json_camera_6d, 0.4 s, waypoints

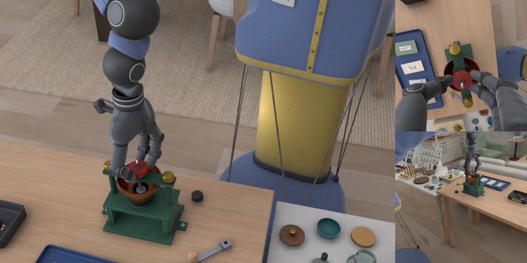R -131 76 1022, 0 74 67, 51 -58 64, 33, tips 0 -28 176, 15 28 178, -15 28 178. Camera 925, 0 -74 -67
{"arm": {"position": [-0.131, 0.076, 1.022], "rotation": [-0.858, -0.341, 0.384, 0.514, -0.576, 0.635], "gripper": 0.033, "thumb": [0.000, -0.028, 0.176], "index": [0.015, 0.028, 0.178], "middle": [-0.015, 0.028, 0.178]}}

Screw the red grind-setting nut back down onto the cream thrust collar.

{"arm": {"position": [-0.132, 0.075, 1.022], "rotation": [-0.236, -0.648, 0.724, 0.972, -0.165, 0.170], "gripper": 0.018, "thumb": [0.000, -0.015, 0.172], "index": [0.015, 0.016, 0.175], "middle": [-0.015, 0.018, 0.175]}}
